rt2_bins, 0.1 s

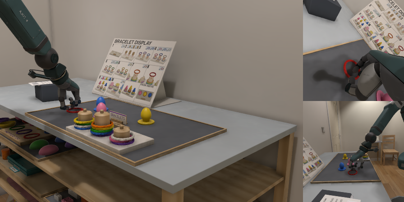R 331 440 818, 0 0 -100, 55 84 0, 5, tips 18 32 106, 18 62 108, 6 44 74. Base. Camera 551 -781 1135, 7 97 -23, 100 -7 0

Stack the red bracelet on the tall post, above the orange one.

0 128 128 124 128 128 128 241 128 128 128 128 128 128 128 128 128 128 128 128
